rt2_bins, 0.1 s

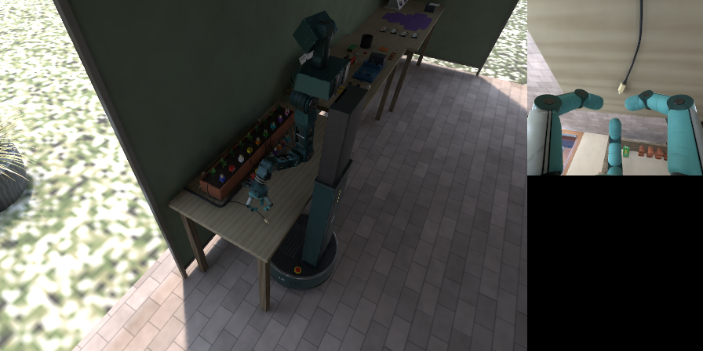R 119 307 913, -23 17 -96, -55 -84 -2, 34, tips 0 -27 136, 21 12 136, -21 12 136. Base. Camera -397 1081 2154, 37 -57 -73, -85 -53 -1

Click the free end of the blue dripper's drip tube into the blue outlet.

0 122 125 122 124 119 142 209 128 132 126 123 125 125 133 125 125 128 128 128
